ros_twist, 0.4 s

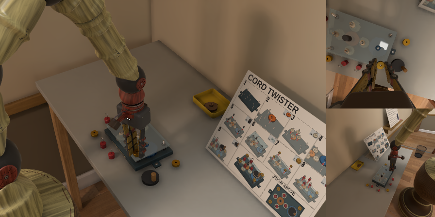R 445 142 68, 1 0 -100, 40 -92 1, 24. Base. Camera 42 -740 1034, 38 67 -64, 87 -50 -1

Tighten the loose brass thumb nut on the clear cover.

twist: {linear: {x: 0.000, y: -0.001, z: 0.000}, angular: {x: 0.02, y: -0.01, z: -2.01}}
gripper: {position: 0.000}
cmd_vel: {linear: {x: 0.000, y: 0.000}, angular: {z: 0.000}}
